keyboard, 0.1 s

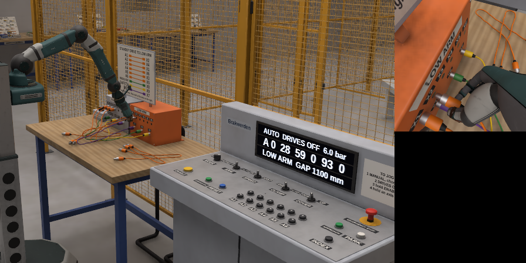R -391 842 3127, 3 71 70, 47 61 -64, 7, tips 17 31 124, 16 61 125, 7 46 63. Base. Camera 1824, 0 28 96, 100 -2 0

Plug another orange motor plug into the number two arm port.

> d2 w1 x7
